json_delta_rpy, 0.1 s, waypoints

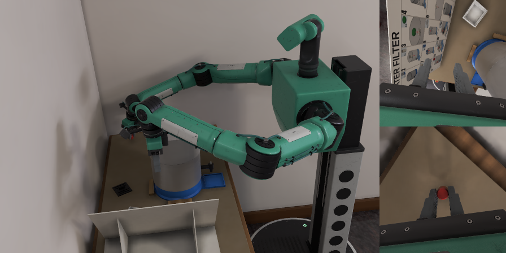R 820 -406 56, 20 -16 -97, -65 -76 0, 21. L 663 300 359, 0 0 -100, 5 -100 0, 42. Base. Camera 596 1415 1150, -4 -86 -51, -99 8 -6

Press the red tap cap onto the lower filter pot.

{"right": {"position": {"x": -14.6, "y": 48.1, "z": 68.2}, "grip": 0.00}, "left": {"position": {"x": -0.3, "y": 1.0, "z": -0.1}, "rotation": {"roll": 0.1, "pitch": -0.1, "yaw": -0.5}}, "base": {"forward": 0.1, "left": -0.2, "turn_left": 0.0}}
